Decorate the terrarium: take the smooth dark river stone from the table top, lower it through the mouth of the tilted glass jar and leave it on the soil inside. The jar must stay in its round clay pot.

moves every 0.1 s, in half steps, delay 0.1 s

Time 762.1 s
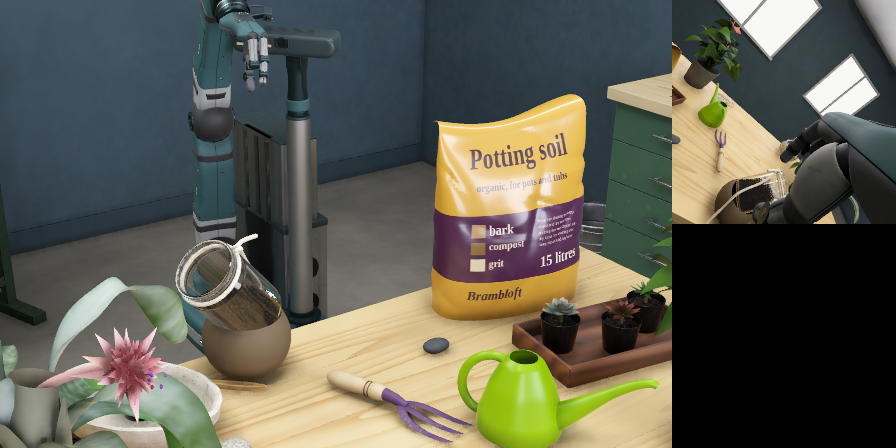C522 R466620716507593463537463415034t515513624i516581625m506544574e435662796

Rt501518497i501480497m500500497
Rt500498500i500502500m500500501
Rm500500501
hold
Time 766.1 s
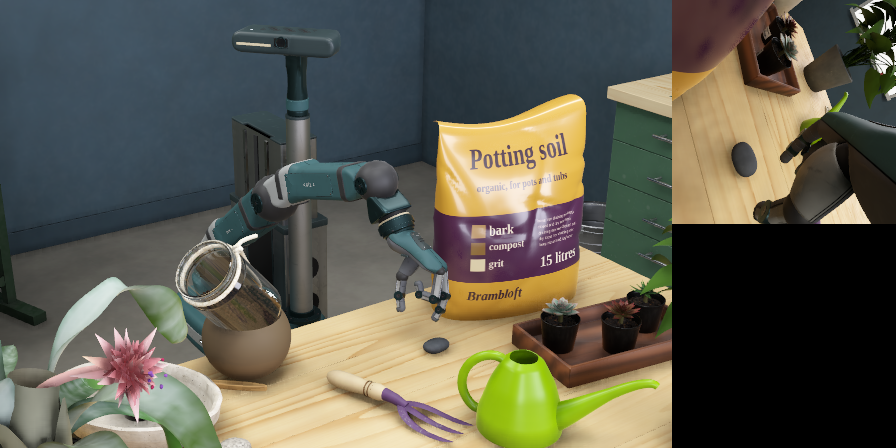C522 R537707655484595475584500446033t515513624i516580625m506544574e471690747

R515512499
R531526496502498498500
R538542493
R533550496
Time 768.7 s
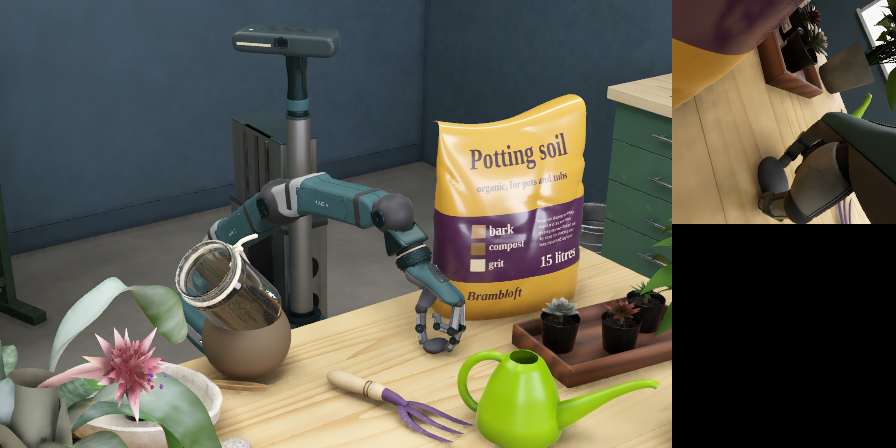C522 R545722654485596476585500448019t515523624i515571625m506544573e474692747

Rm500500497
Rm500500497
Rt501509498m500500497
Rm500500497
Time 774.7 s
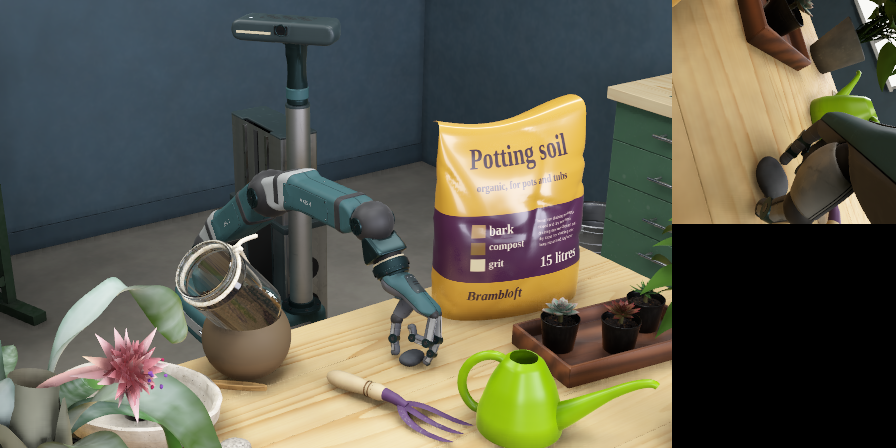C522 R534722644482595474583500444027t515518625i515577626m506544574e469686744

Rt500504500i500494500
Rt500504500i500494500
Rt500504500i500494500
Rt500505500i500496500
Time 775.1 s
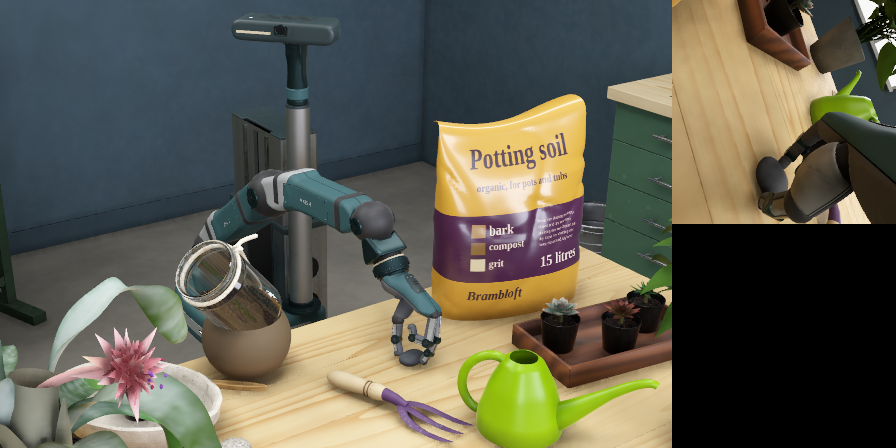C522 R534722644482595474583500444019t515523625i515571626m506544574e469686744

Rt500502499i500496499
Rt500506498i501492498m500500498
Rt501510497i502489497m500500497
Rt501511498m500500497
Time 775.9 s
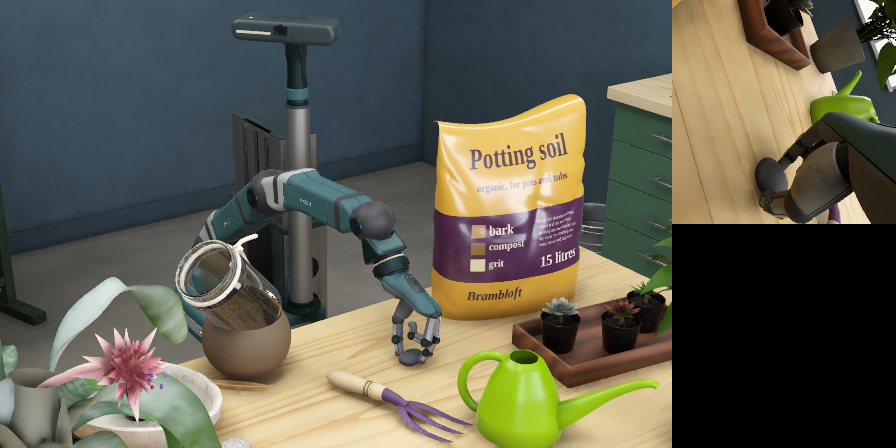C522 R533721644482595474583500444016t515524624i515568625m507544570e469686744

hold
Rm500500497
R500496500
R500490500m500500497e500490502
R500482500e500480502
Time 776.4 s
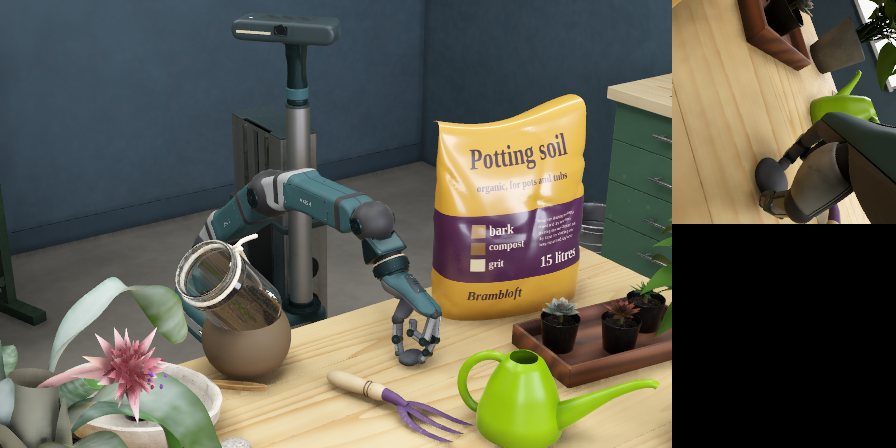C522 R534721644482595474583500444016t515524624i515568625m507544565e469686744

R500474502e500470502
R500468502m500501499e500466502
R500460500e500460500
R500452500e500456500
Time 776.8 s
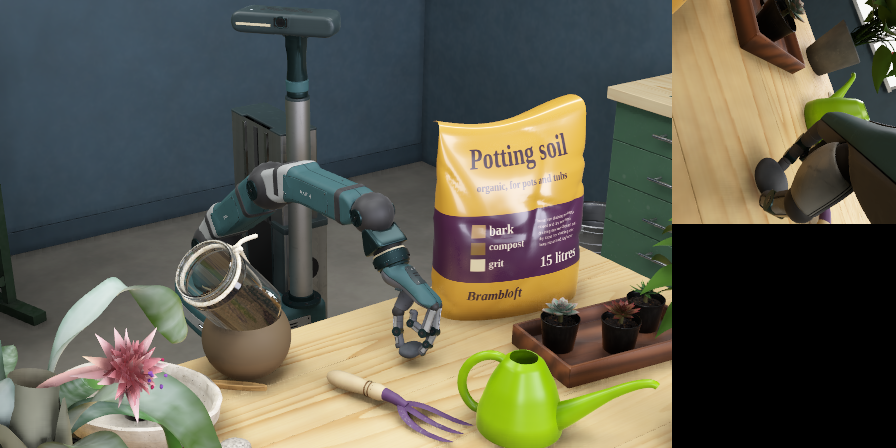C522 R534717644482595474583500444016t515525624i515568625m507544563e469681744

R500448500e500454500
R500442500e500456498
R500442500e500456498
R500448500e500454500
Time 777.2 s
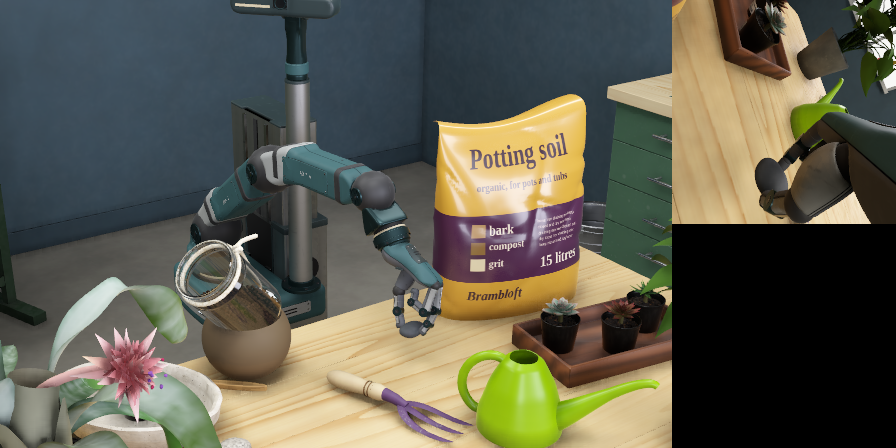C522 R534706644482595474583500444017t515525624i515568625m507545563e469672743

R500454502500500500500e500452502
R498456502e500454502
R498458500e500456502
R500456500e500456500
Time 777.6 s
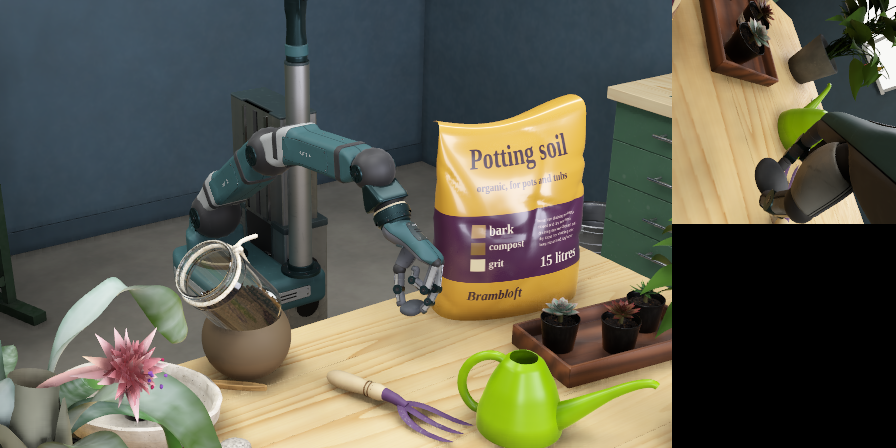C522 R534696644482595474583500444017t515525624i515568625m507545563e469662743

R500454500e500456500
R500454500e500456500
R500454500e500454500
R500452500e500452500
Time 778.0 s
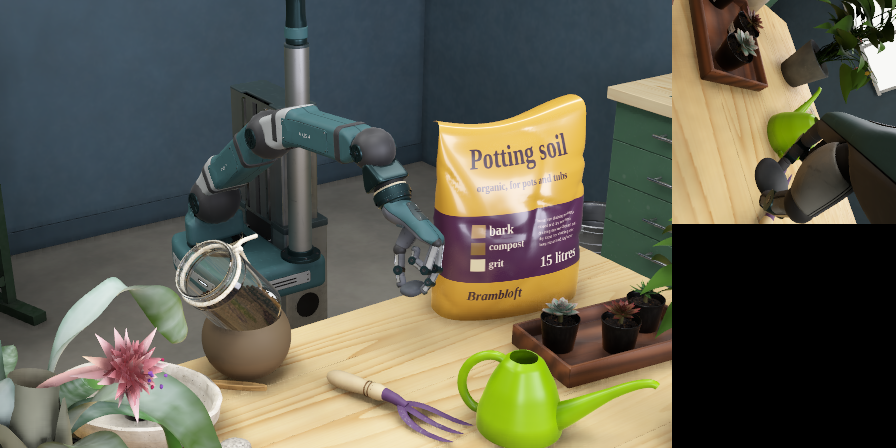C522 R534687644482595474583500444017t515525624i515568625m507545563e469653743

R500450502e500452500
R500454502e500454502
R500456500e500454502
R500454500e500454500
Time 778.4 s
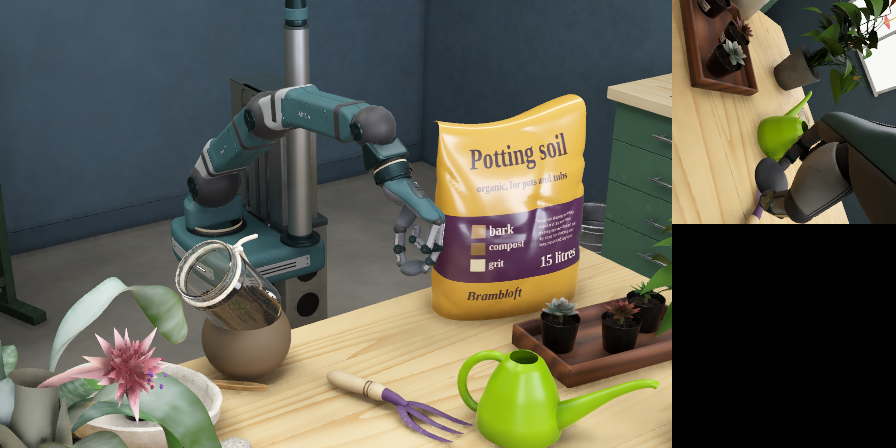C522 R534677644482595474583500444017t515525624i515568625m507545563e469644743

R498450500e500454500
R498452502e500454500
R500454500e500456500
R500456500e500454500
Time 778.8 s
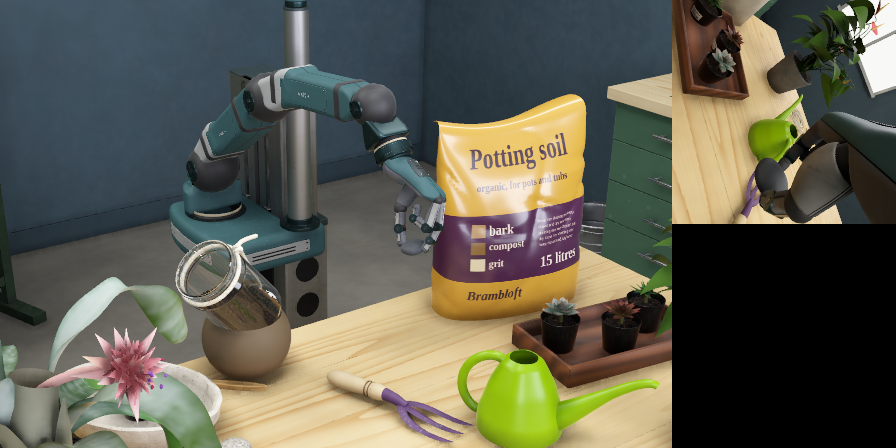C522 R533668644482595474583500444017t515525624i515568625m507545563e469634743

R500454500e500454500
R500452502e500452502
R500452502e500454502
R500454500e500456500
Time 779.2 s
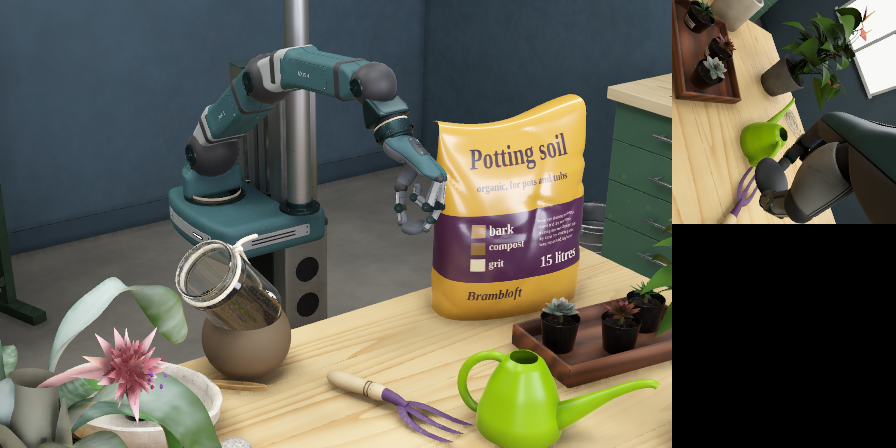C522 R534657644482595474583500444017t515525624i515568625m507545563e469622743

R500456500e500454500
R500456500e500454500
R500454502e500454502
R500452502e500456500
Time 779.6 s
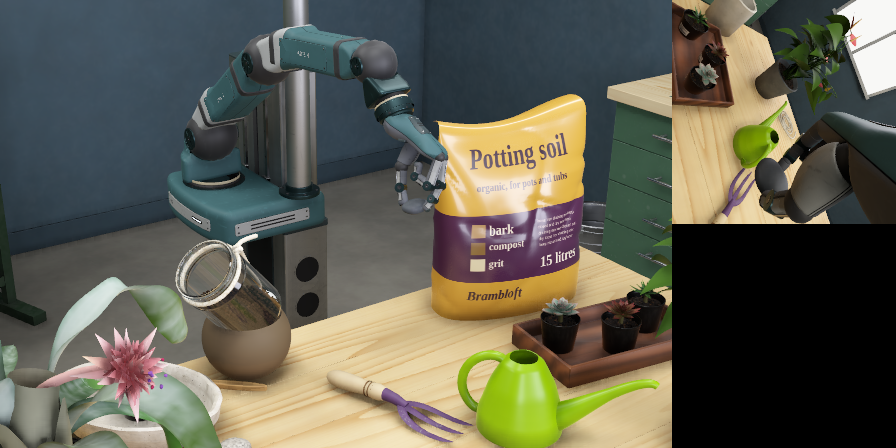C522 R534649644482595474583500444017t515525624i515568625m507545563e469615743

R500456500e500456500
R500454500e500454500
R500452500e500454500
R498452502e500452502
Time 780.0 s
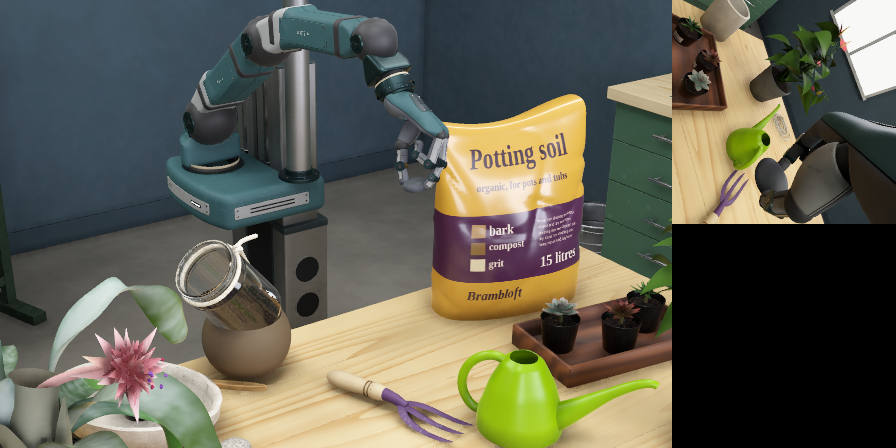C522 R534640644482595474583500444017t515525624i515568625m507545563e469606743

R498460502e498452502
R500468500e497452504
R500474500e500464502
R500480500e500478502
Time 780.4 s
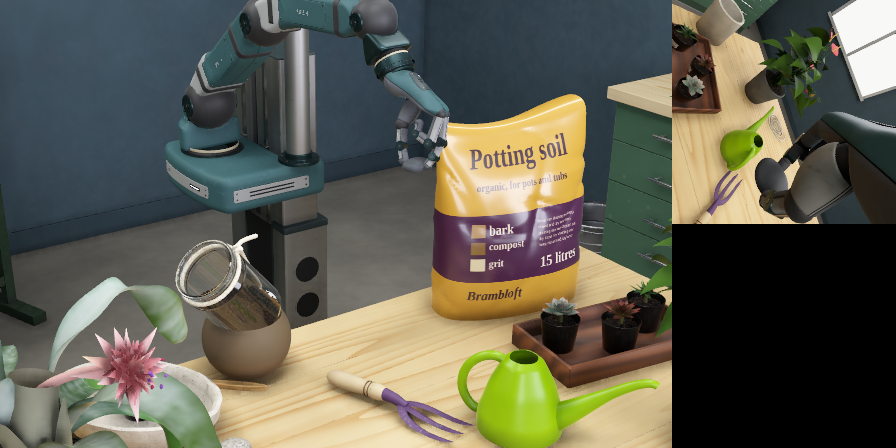C522 R534632644482595474583500444017t515525624i515568625m507545563e469596744

R500488502e500490500
hold
hold
R500498500
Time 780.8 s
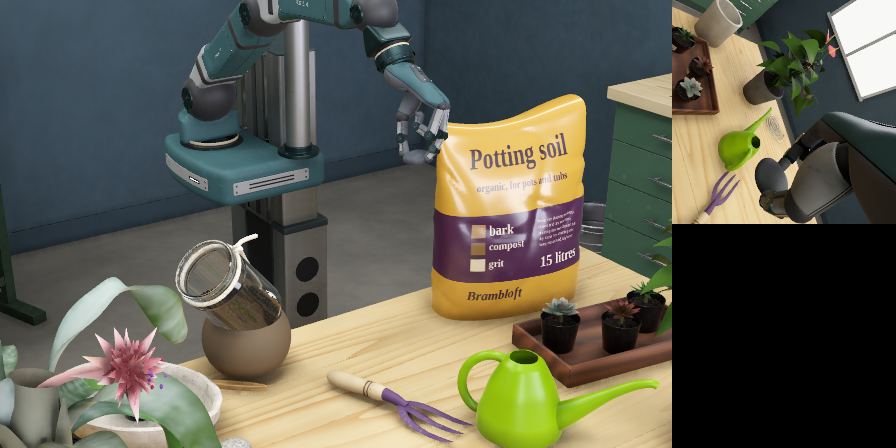C522 R534629644482595474583500444017t515525624i515568625m507545563e469593744

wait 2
R488500498499508494500
R477502493498516487500
R460504488500526480500
R448506484499534473500
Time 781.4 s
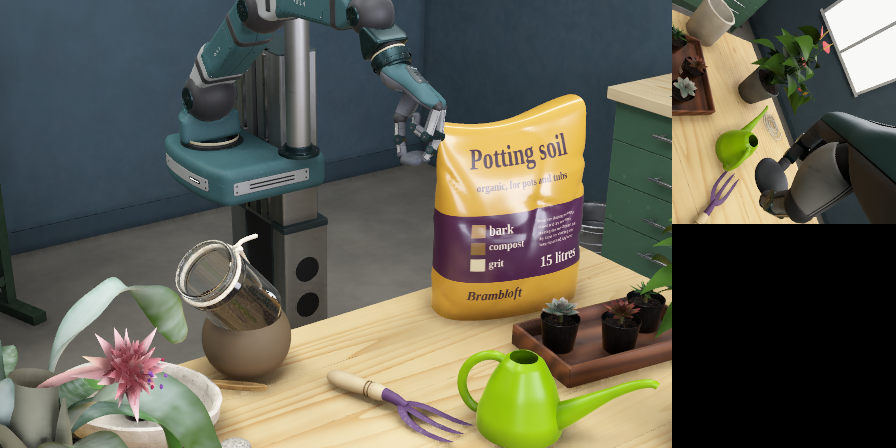C522 R531630643486596475578495438017t515525624i515568625m507545563e466589746

R439510478500540467500
R431510476503542466500
R428510473505542466500
R424508473507542467500
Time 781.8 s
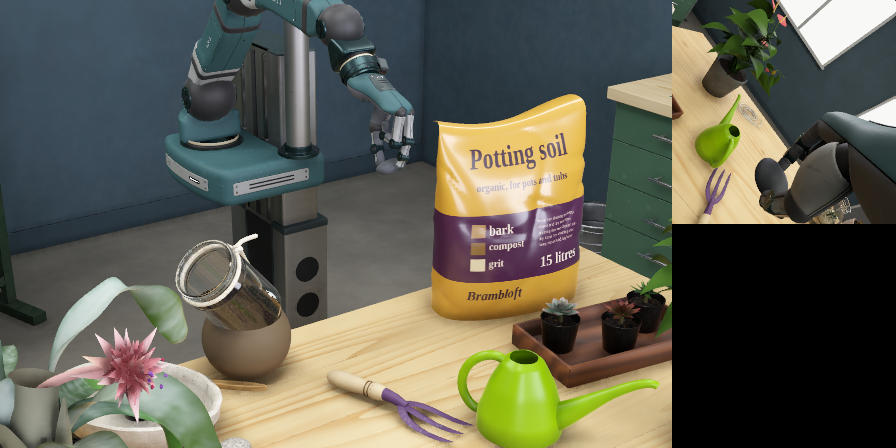C522 R521632639499597478559482421016t515525624i515568625m507545563e460584749

R420510470508542469500
R416510469510542469500
R414512469514544470500
R413512468516544471500
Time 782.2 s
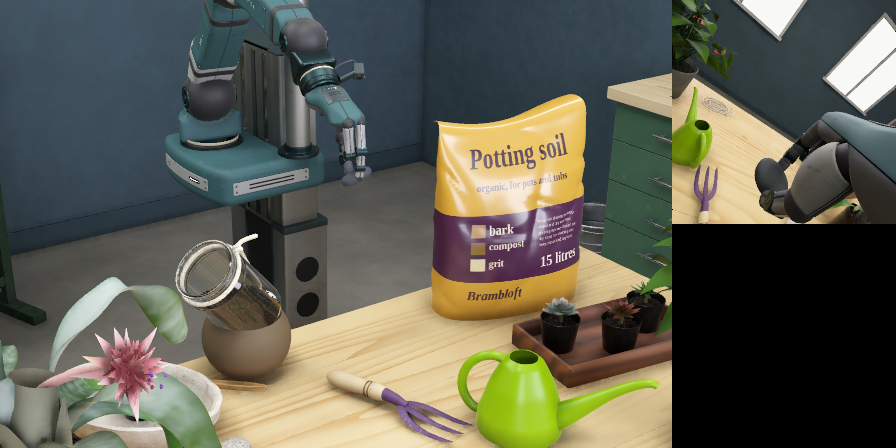C522 R506634633515597481528477407016t515525624i515568625m507545563e453581750

R411514468518544473500
R409516466519544475500
R409518468521544476500
R409520468523544478500
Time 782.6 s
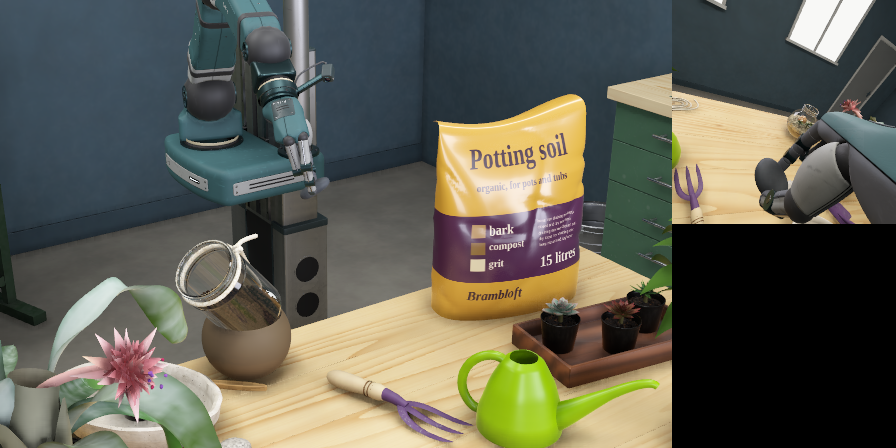C522 R489637627530594486493488401016t515525624i515568625m507545563e448582747

R408520469525542478500
R408524471526542481500
R411530474528542483500
R413534477530542484500
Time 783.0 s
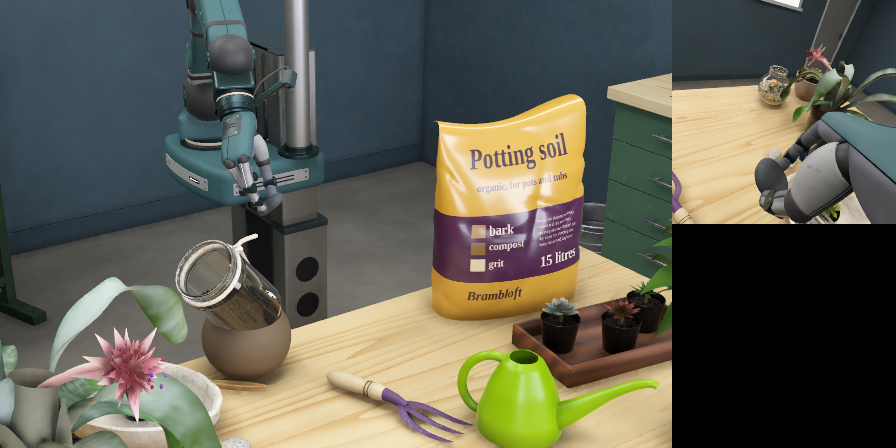C522 R472641621541591491463508407016t515525624i515568625m507545563e443586741

R418538480530542484500
R422544482531542486500
R431550488531540488500
R440552494531536490500
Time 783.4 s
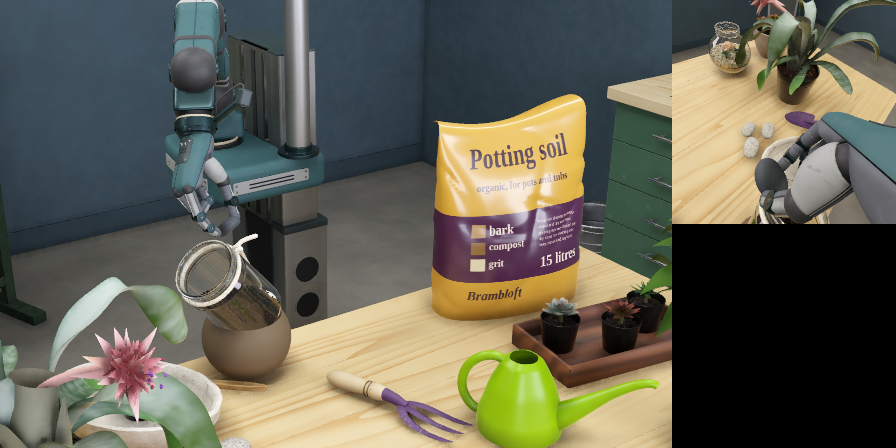C522 R456649617550587497440532427016t515525624i515568625m507545563e439597731

R451548498526532491500
R461544502522526494500
R475536505517520495500
R485528505511514496500
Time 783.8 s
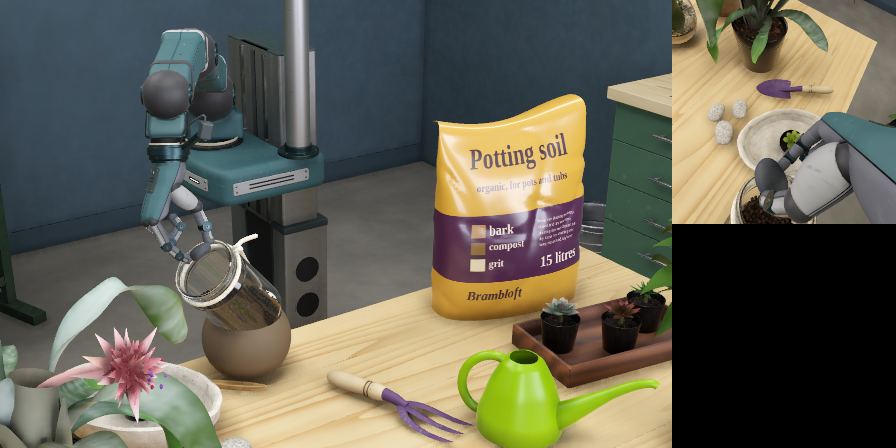C522 R446659616555584501428548450016t515525624i515568625m507545563e435610722

R491514502506508499500
hold
hold
hold
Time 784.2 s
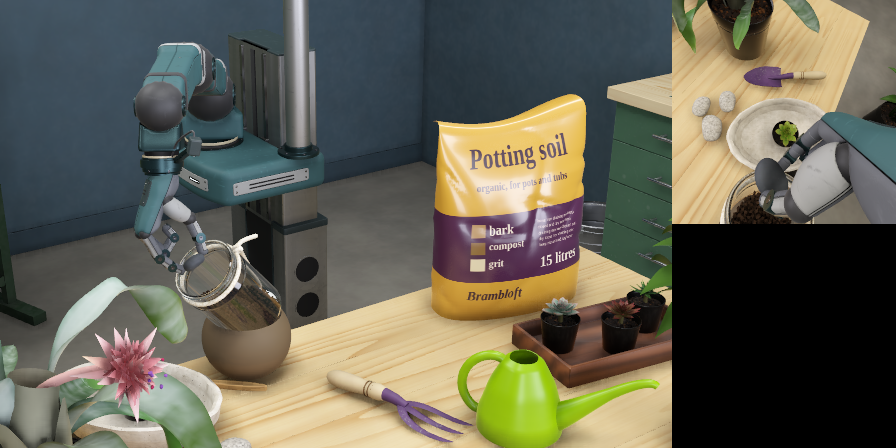C522 R444663617556583502425552458016t515525624i515568625m507545563e434615720

R505508505504498501500
R509516508508496502500
R511522508510494500500
R513522509510494500500
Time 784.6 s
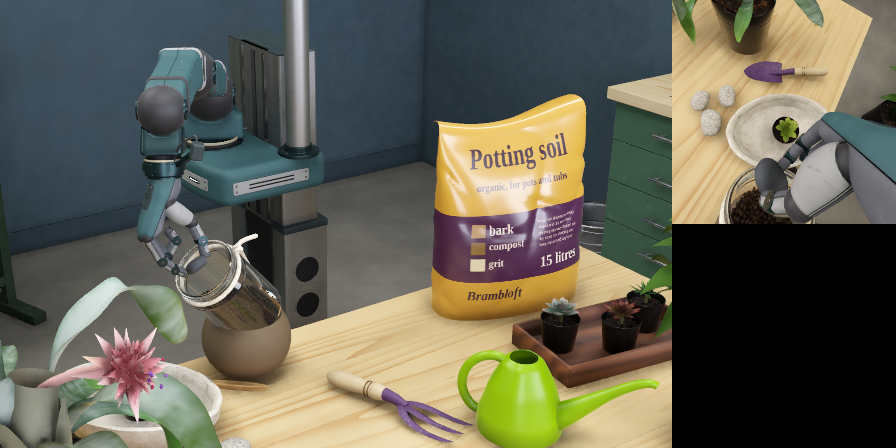C522 R445665618556583507426553459016t515525624i515568625m507545563e435619718

R514524513510494500500
R515526515508496500500
R515526515508496500500
R515524515508494500500
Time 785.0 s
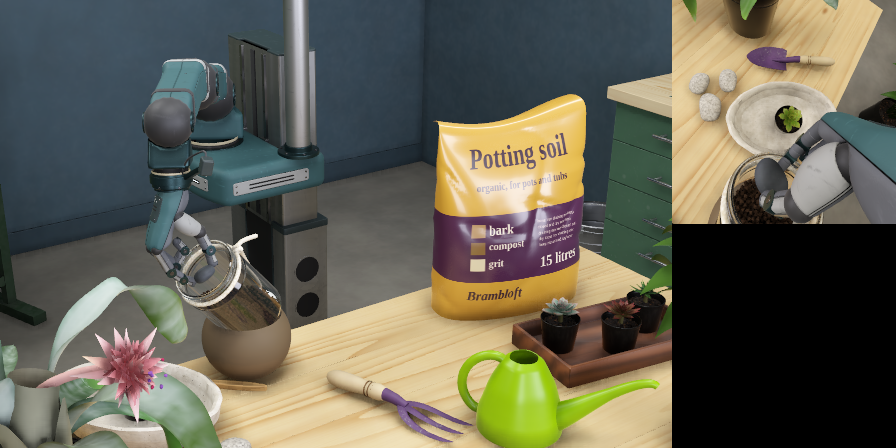C522 R448670620555582513427555460016t515525624i515568625m507545563e436621717

R515526515508494500500
R515526515508494500500
R515524515508496500500
R513522515506496499500
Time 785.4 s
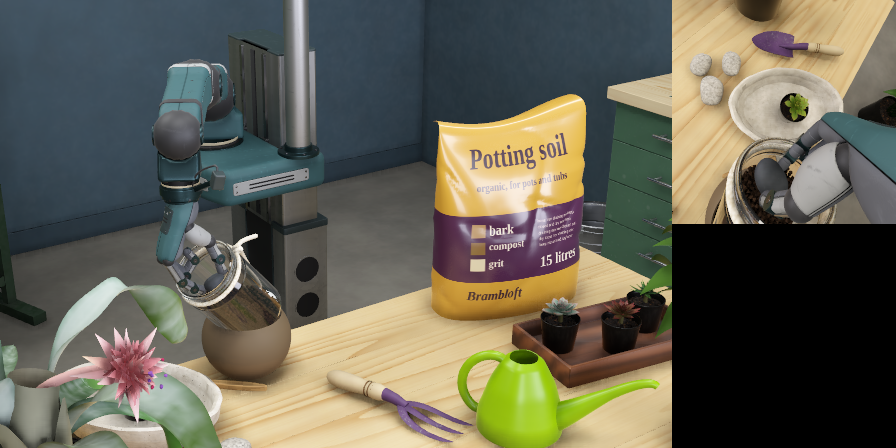C522 R451675624554582520429557460016t515525624i515568625m507545563e437622717

R511520515506496501500
R512516513508496502500
R510514510508496500500
R510516510506496501500
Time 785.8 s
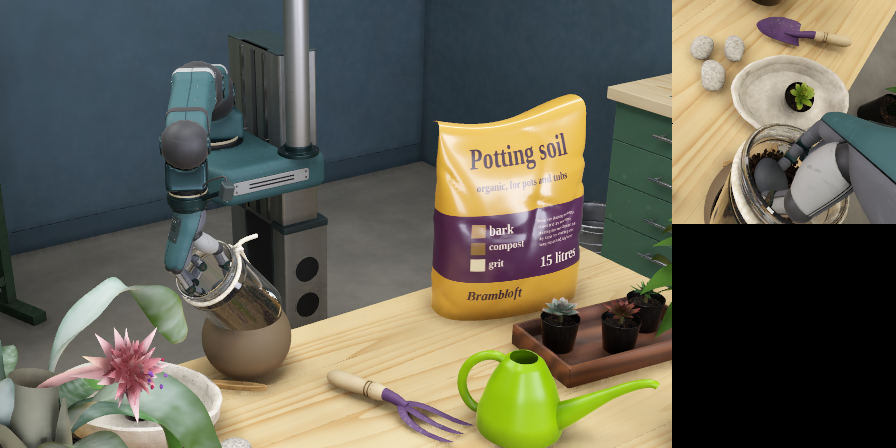C522 R453679626553581526429559461016t515525624i515568625m507545563e438623717

R508512510506496501500
R506508509506496501500t501511498i502488497
R505508505
R505506503504498501500
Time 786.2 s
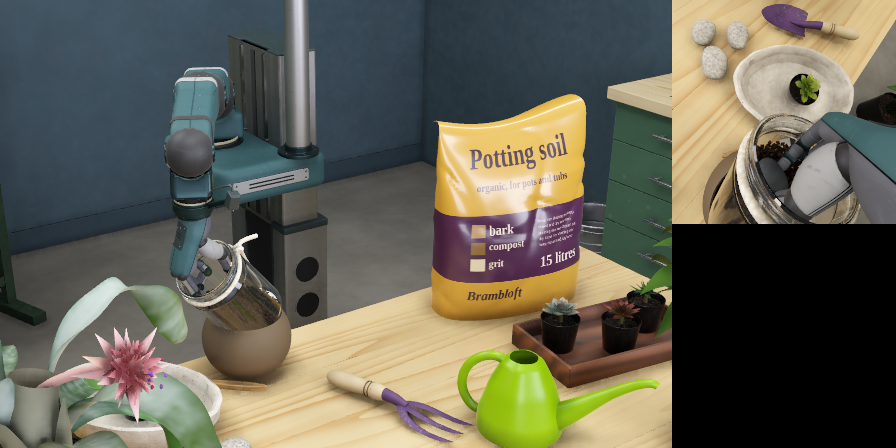C522 R455682628552579531430561462016t515525624i515568625m507545563e439627716

hold
R500502502
hold
hold
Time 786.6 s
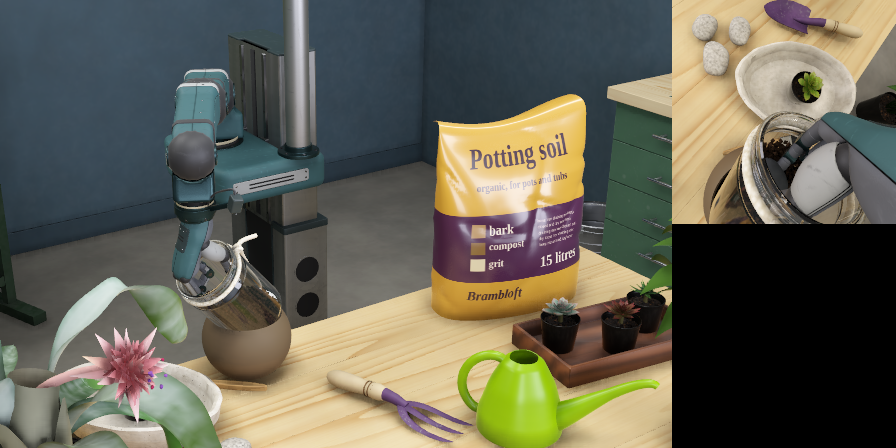C522 R455683629552579532430561462016t515525625i515568625m507545563e440630715

hold
hold
hold
R500498500
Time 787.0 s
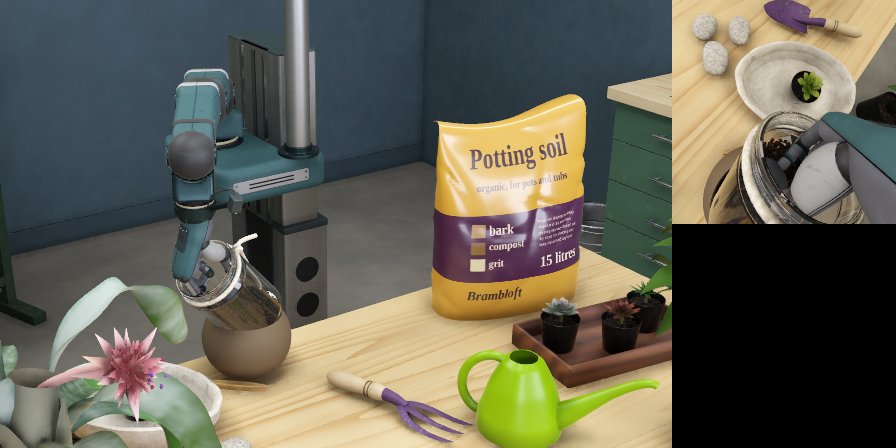C522 R455683629552579532430561462016t515525625i515568625m507545563e440630715

R498498500t501508498i501492498m500499502
R498498500t500502499i500499499m500499506
Rt500497500i500504500m500499510
R500498500t500497500i500504500m500500509
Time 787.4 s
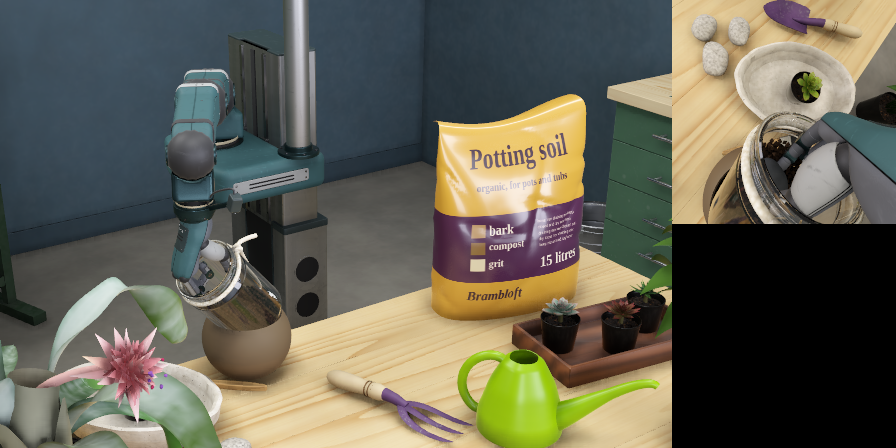C522 R455682629552579532430561462017t515524624i515568625m507544569e440631715

Rt500497500i500505500
Rt500496500
Ri500507500
R498498500498500500500t500501500i500501500
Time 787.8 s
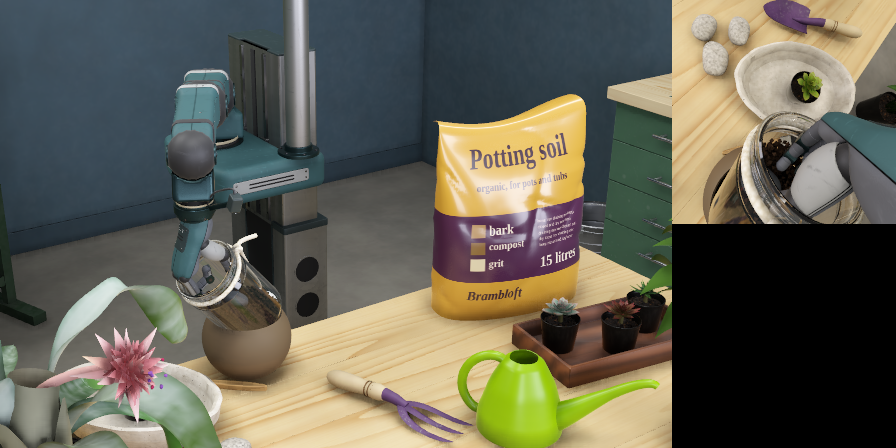C522 R455682629552579532430561463016t515524624i516568625m507544574e440631715

R498496498496502499500t500506499i500497500m500500499
R495490495494502499500t501509498i501493499m500500497
R490482490490504500500t501510498i501491498
R485476485488506500500t500508498i500492498m500500497
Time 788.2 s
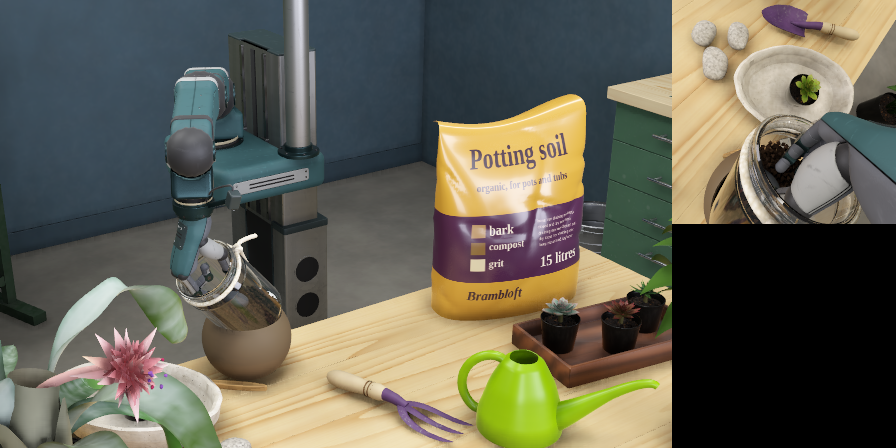C522 R454681628553580529430560462007t516531623i516563624m507544572e439627716

R481470482488506500500t499495502i499505502m500500503
R486478487492504500500t499492502i499507502
R493492493496502499500m499500502
Rm499500501
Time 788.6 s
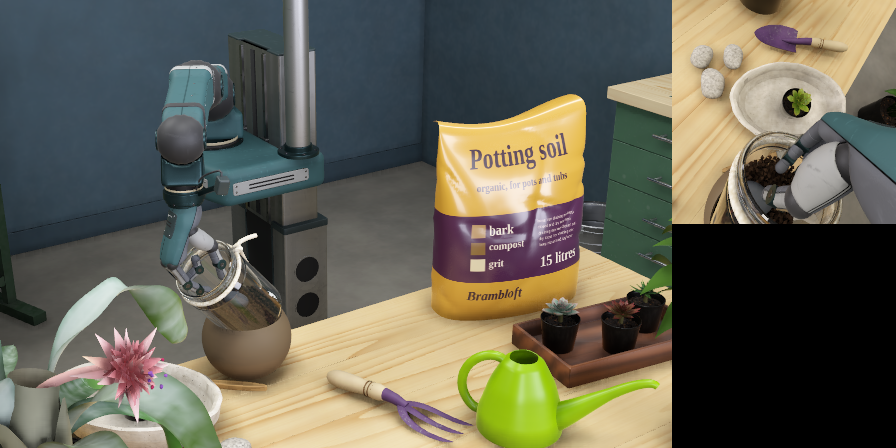C522 R451677624554581522429558460010t515529624i516565625m507544574e438622717

hold
hold
hold
R493488495496502499500
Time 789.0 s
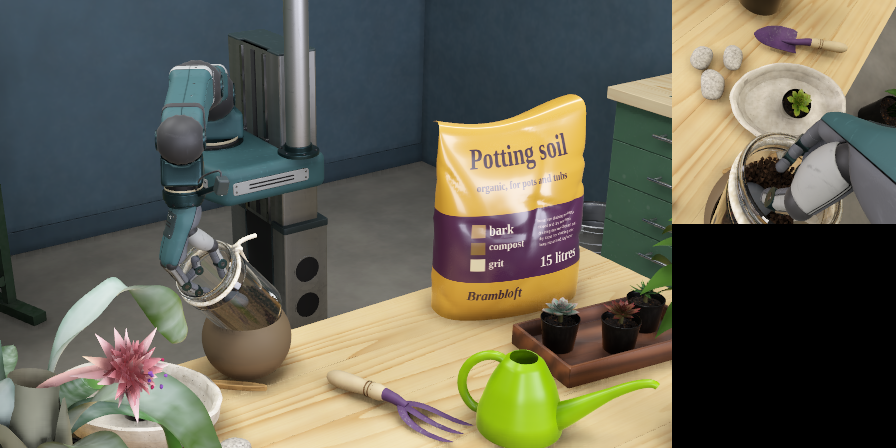C522 R451677624554581522429558460012t515527624i516566625m506544574e438622717

R484474487492506498500
R476454479486510499500
R469440473480510498500
R470430478474510499500
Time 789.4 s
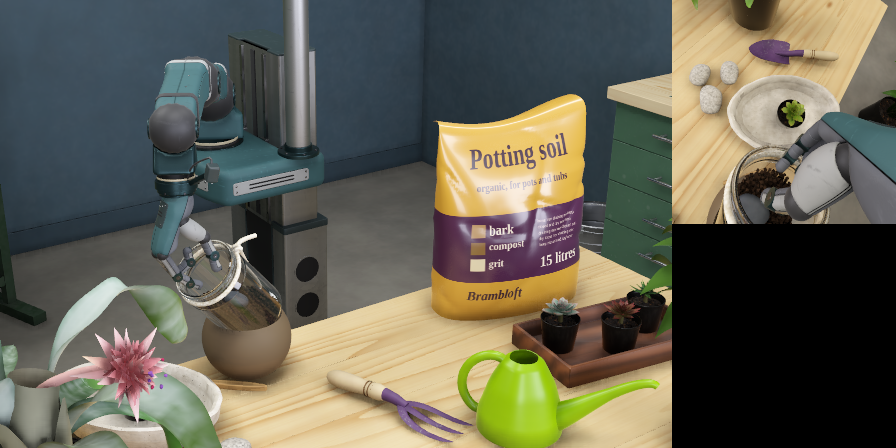C522 R448670621555582513427555459012t515527624i516566625m506544574e436621717

R476426489470508498500
R486422507467506500500
R491424523467504500500
R494432529471502500500
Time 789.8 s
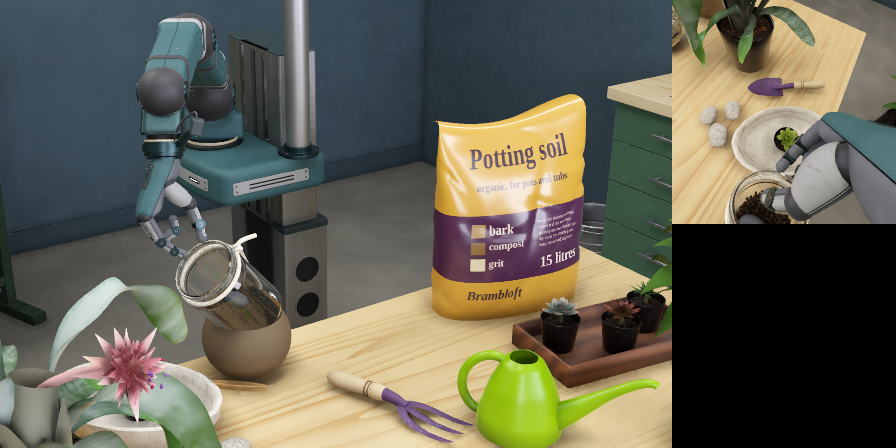C522 R444655619556582493426547452012t515527624i516566625m506544574e434603726

R495442527476500499500
R495456524480500500500
R498468518486500499500
R500482512492500500500
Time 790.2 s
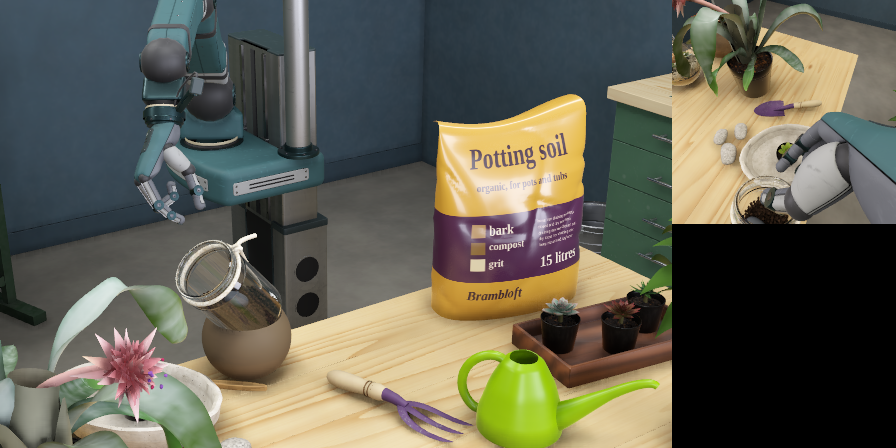C522 R443644623556580479425538445012t515527624i516566625m506544574e434586740

hold
hold
hold
Rt500494500i499506500
